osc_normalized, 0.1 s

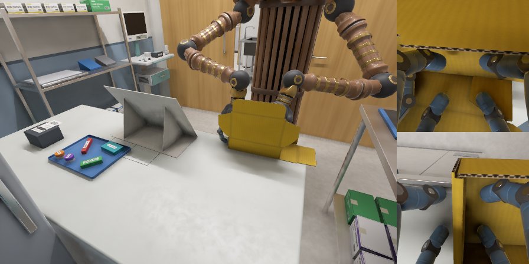R 651 -89 22, 0 -4 -100, 66 75 -3, 66, tips 0 -43 179, 43 0 179, 0 43 179, -43 0 179. L 664 59 47, 45 -21 -87, -58 67 -46, 65, tips 0 43 179, 43 0 179, 0 -42 178, -40 1 178. Base. Camera 1442 142 549, -76 -40 -52, -45 89 -4

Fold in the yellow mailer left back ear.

[0.000, 0.000, 0.000, 0.000, 0.000, 0.000, 0.17, 0.000, 0.000, 0.000, 0.000, 0.000, 0.000, 0.000, 0.000, 0.000, 0.000, 0.000, 0.000, -0.051, 0.028, 0.077, -0.041, 0.029, -0.067, 0.33, 0.000, 0.000, 0.000, 0.000, 0.000, 0.000, 0.000, 0.000, 0.000, -0.006, -0.007, 0.005, 0.000, 0.000, 0.000]
